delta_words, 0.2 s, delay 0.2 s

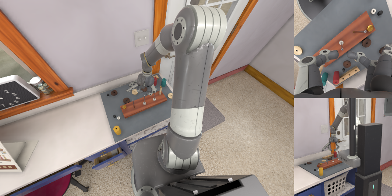R -20 694 521, -10 99 -13, -96 -6 26, 23, tips 0 -24 158, 30 122 159, 0 22 160, -30 124 157. Base. Head -15 56. Camera 1662, 0 83 57, 100 0 0

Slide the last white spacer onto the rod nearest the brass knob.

R left 38 up 24 near 22 tipaway 3 cw 10 tipright 1 open 4t500498500i500503497m500502500r500500500 E501500
